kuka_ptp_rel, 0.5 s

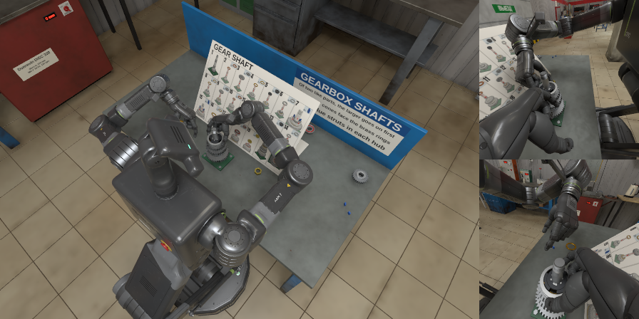R joints 81 4 -77 78 111 -70 -12, 356 160 937, -50 0 -87, 1 100 0, 45, tips 15 5 124, 14 86 125, 6 45 63, -10 43 56, -22 42 51. L joints 13 62 7 121 114 -93 -11, 283 263 954, -43 -26 -87, -50 87 -1, 46, tips 15 -5 124, 15 -89 125, 6 -44 74, -10 -40 66, -22 -39 59. Torso joints 254. Base. Camera -97 -366 1924, 38 33 -86, 65 -76 -1

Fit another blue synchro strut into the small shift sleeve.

R: GRIP(59.0)
R: SET_thumb({thumb_x -0.1, thumb_y -7.9, thumb_z -0.1})
R: SET_index({index_x 0.6, index_y 12.0, index_z -0.1})
R: SET_middle({middle_x 0.0, middle_y -0.2, middle_z 5.8})
R: SET_ring({ring_x 0.4, ring_y -1.7, ring_z 6.3})
R: SET_little({little_x 0.3, little_y -1.4, little_z 4.8})
L: GRIP(46.2)
